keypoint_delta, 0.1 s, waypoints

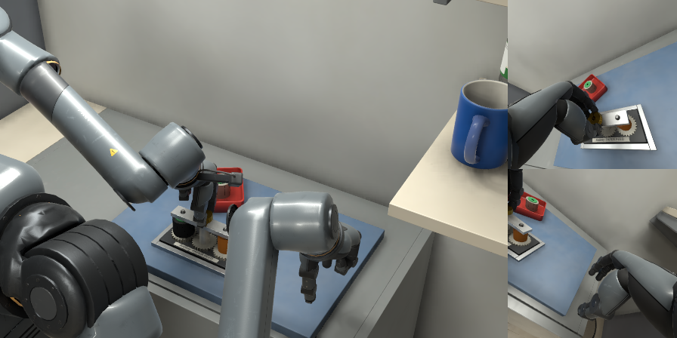R 111 769 786, 0 100 1, 51 -1 86, 60, tips 17 9 124, 27 85 125, 6 85 125, -13 40 66. L -78 784 952, 0 100 0, -11 0 -99, 19, tips 17 -30 123, 25 -66 125, 6 -64 123, -13 -40 64. Camera 885, 1 59 81, 100 -1 0

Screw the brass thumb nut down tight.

R500500501496498495501500502t500500500i500500500m500500500r500501499 L500499502490500517509499481t504470487i499518493m500510495r500500495
